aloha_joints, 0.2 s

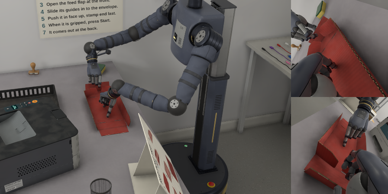R joints 34 41 -40 80 92 -74 -74, 503 -209 40, 1 10 -100, 1 100 10, 24, tips 16 21 105, 16 78 108, 6 44 74, -10 40 66, -22 39 60. L joints 33 23 -53 90 56 -58 -53, 501 11 13, 28 0 -96, 3 100 1, 57, tips 10 1 126, 11 -98 125, 6 -44 66, -10 -42 59, -21 -41 53. Torso joints 709. Base. Camera 895 1785 1176, -28 -81 -51, -95 31 3
[0.584, 0.394, -0.934, 1.574, 0.983, -1.021, -0.929, 0.60, 0.010, 0.001, 0.126, 0.011, -0.098, 0.125, 0.006, -0.044, 0.066, -0.010, -0.042, 0.059, -0.021, -0.041, 0.053, 0.588, 0.716, -0.698, 1.404, 1.597, -1.286, -1.297, 0.25, 0.016, 0.021, 0.105, 0.016, 0.078, 0.108, 0.006, 0.044, 0.074, -0.010, 0.040, 0.066, -0.022, 0.039, 0.060, 0.709, 0.000, 0.000, 0.000]

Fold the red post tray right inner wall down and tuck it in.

[0.586, 0.379, -0.952, 1.534, 0.963, -1.033, -0.928, 0.57, 0.014, 0.000, 0.126, 0.015, -0.095, 0.126, 0.006, -0.043, 0.069, -0.010, -0.041, 0.062, -0.021, -0.041, 0.055, 0.594, 0.690, -0.709, 1.404, 1.584, -1.278, -1.275, 0.28, 0.015, 0.017, 0.106, 0.016, 0.078, 0.108, 0.006, 0.044, 0.074, -0.010, 0.040, 0.066, -0.021, 0.039, 0.060, 0.708, 0.000, 0.000, 0.000]
